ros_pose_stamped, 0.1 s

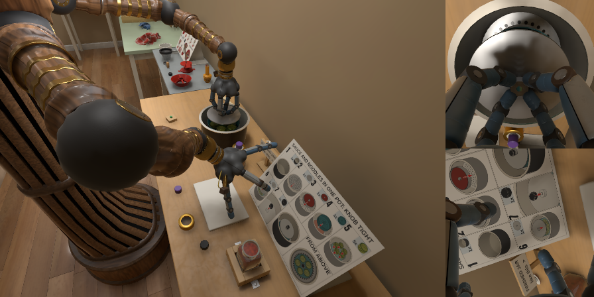R 616 -467 166, 71 -29 -65, -10 86 -50, 99, tips 0 -60 179, 146 0 157, 0 59 179, -146 0 157. L 659 -25 173, -1 1 -100, 66 75 0, 21, tips 0 20 177, 21 0 175, -1 -21 177, -21 0 175. Base. Camera 309 -892 804, 27 67 -69, 94 -35 3
right_pose: {position: {x: 0.6164, y: -0.4670, z: 0.1658}, orientation: {x: -0.144, y: 0.896, z: -0.220, w: 0.359}}
right_gripper: {position: 0.0992}
right_thumb: {thumb_x: 0.0000, thumb_y: -0.0595, thumb_z: 0.1789}
right_index: {index_x: 0.1460, index_y: 0.0000, index_z: 0.1574}
right_middle: {middle_x: -0.0001, middle_y: 0.0593, middle_z: 0.1789}
right_ring: {ring_x: -0.1458, ring_y: 0.0000, ring_z: 0.1574}
left_pose: {position: {x: 0.6586, y: -0.0247, z: 0.1735}, orientation: {x: -0.350, y: -0.937, z: -0.002, w: 0.006}}
left_gripper: {position: 0.0210}
left_thumb: {thumb_x: 0.0000, thumb_y: 0.0197, thumb_z: 0.1771}
left_index: {index_x: 0.0208, index_y: 0.0001, index_z: 0.1750}
left_middle: {middle_x: -0.0006, middle_y: -0.0208, middle_z: 0.1769}
left_ring: {ring_x: -0.0208, ring_y: 0.0000, ring_z: 0.1746}
base: {forward: 0.0000, left: 0.0000, turn_left: 0.000}

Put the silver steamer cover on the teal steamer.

right_pose: {position: {x: 0.6160, y: -0.4656, z: 0.1668}, orientation: {x: -0.145, y: 0.895, z: -0.221, w: 0.359}}
right_gripper: {position: 0.0994}
right_thumb: {thumb_x: 0.0000, thumb_y: -0.0596, thumb_z: 0.1789}
right_index: {index_x: 0.1460, index_y: 0.0000, index_z: 0.1573}
right_middle: {middle_x: -0.0001, middle_y: 0.0595, middle_z: 0.1789}
right_ring: {ring_x: -0.1456, ring_y: 0.0000, ring_z: 0.1575}
left_pose: {position: {x: 0.6592, y: -0.0233, z: 0.1704}, orientation: {x: -0.350, y: -0.937, z: 0.000, w: 0.000}}
left_gripper: {position: 0.0063}
left_thumb: {thumb_x: 0.0000, thumb_y: 0.0010, thumb_z: 0.1654}
left_index: {index_x: -0.0016, index_y: 0.0000, index_z: 0.1611}
left_middle: {middle_x: 0.0012, middle_y: 0.0062, middle_z: 0.1599}
left_ring: {ring_x: 0.0006, ring_y: 0.0002, ring_z: 0.1616}
base: {forward: 0.0000, left: 0.0001, turn_left: 0.000}
